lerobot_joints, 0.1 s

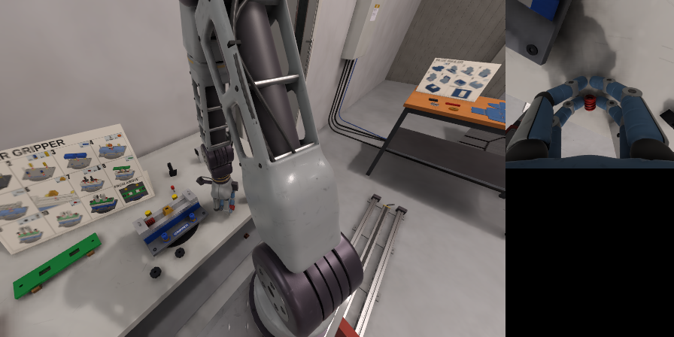R joints 16 27 140 0 13 39, 609 -94 15, 0 0 -100, 57 -82 0, 2, tips 18 -10 145, 18 8 144, -18 16 147, -18 -16 147. Torso joints 435. Base. Camera 258 129 564, 51 -54 -66, -73 -69 0
{"j1.pos": 15.7, "j2.pos": 27.1, "j3.pos": 140.1, "j4.pos": 0.5, "j5.pos": 12.8, "j6.pos": 39.3, "grip.pos": 1, "thumb_x.pos": 18.5, "thumb_y.pos": -10.1, "thumb_z.pos": 144.6, "index_x.pos": 18.4, "index_y.pos": 7.6, "index_z.pos": 144.1, "middle_x.pos": -18.4, "middle_y.pos": 16.1, "middle_z.pos": 146.5, "ring_x.pos": -18.4, "ring_y.pos": -15.9, "ring_z.pos": 146.7, "t1.pos": 435.4, "forward.pos": 0.0, "left.pos": 0.0, "turn_left.pos": 0.0}

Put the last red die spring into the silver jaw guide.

{"j1.pos": 15.6, "j2.pos": 26.7, "j3.pos": 140.0, "j4.pos": 0.4, "j5.pos": 13.3, "j6.pos": 39.4, "grip.pos": 0, "thumb_x.pos": 18.5, "thumb_y.pos": -6.5, "thumb_z.pos": 143.5, "index_x.pos": 18.4, "index_y.pos": 3.0, "index_z.pos": 142.5, "middle_x.pos": -18.4, "middle_y.pos": 4.1, "middle_z.pos": 142.0, "ring_x.pos": -18.4, "ring_y.pos": -3.4, "ring_z.pos": 142.2, "t1.pos": 435.4, "forward.pos": 0.0, "left.pos": 0.2, "turn_left.pos": 0.0}
